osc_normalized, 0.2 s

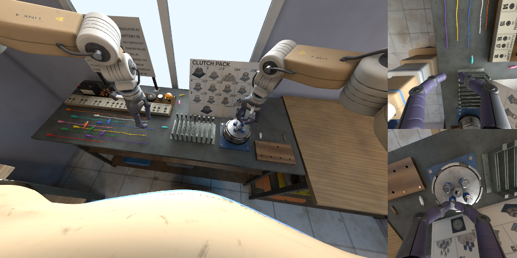R 479 -177 924, 0 0 -100, 33 94 0, 5, tips 0 -11 146, 0 11 146. L 373 249 991, 0 0 -100, 100 0 0, 23, tips 0 20 146, 0 -20 147. Base. Head 8 57. Camera 88 11 1426, 53 8 -84, 14 -99 0

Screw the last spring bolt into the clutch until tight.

[0.000, 0.002, -0.006, 0.009, -0.001, -0.651, 1.00, 0.000, 0.000, 0.000, 0.000, 0.000, 0.000, 0.000, 0.000, 0.000, 0.000, 0.000, 0.000, 0.63, 0.000, 0.000, 0.000, 0.000, 0.000, 0.000, 0.000, 0.000, 0.000, 0.000, 0.000]
